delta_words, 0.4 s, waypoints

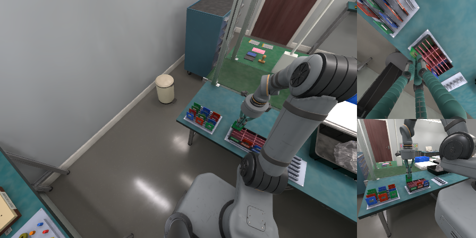R 349 652 383, 0 100 1, 56 -1 83, 5. Base. Camera 1585, 0 84 54, 100 0 0

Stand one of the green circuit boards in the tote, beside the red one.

R right 14 down 31 near 32 tipnear 1 close 5 B500500500
